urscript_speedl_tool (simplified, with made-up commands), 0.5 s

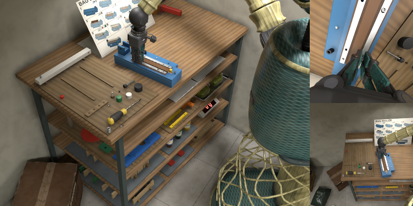R -77 1196 1527, -4 100 2, -47 0 -88, 7. Base. Camera 1276, 0 70 71, 100 0 0

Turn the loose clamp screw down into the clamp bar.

speedl(in_tool([0.010, -0.015, -0.001, 0.10, 0.01, 2.15]), a=5)
rq_move(255)
set_base([0.000, 0.000, 0.000])
